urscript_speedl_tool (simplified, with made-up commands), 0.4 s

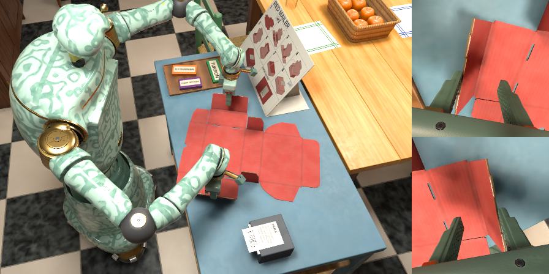R 24 1131 589, 1 100 6, -17 6 -98, 50. L 89 1132 999, -1 100 -5, -16 -5 -99, 51. Base. Camera 1213, 0 82 58, 100 1 0

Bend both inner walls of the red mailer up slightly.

right: speedl(in_tool([-0.029, 0.000, -0.047, 0.00, 0.00, 0.00]), a=5)
right: rq_move(142)
left: speedl(in_tool([-0.030, 0.000, -0.047, 0.00, 0.00, 0.00]), a=5)
left: rq_move(139)
set_base([0.000, 0.000, 0.000])
